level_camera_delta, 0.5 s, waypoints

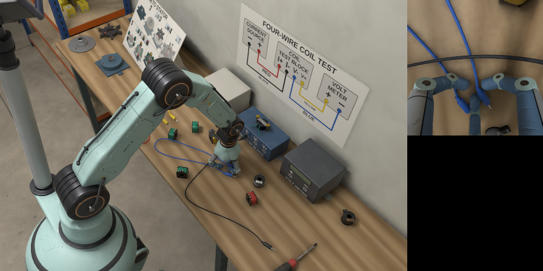R 81 1174 818, 0 100 0, 99 0 14, 23, tips 0 -19 132, 17 10 132, -17 10 132. Base. Camera 1173, 0 77 64, 100 0 0

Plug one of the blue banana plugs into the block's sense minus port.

R500502499500500500484t500508500i493496500m507497500 B500500500
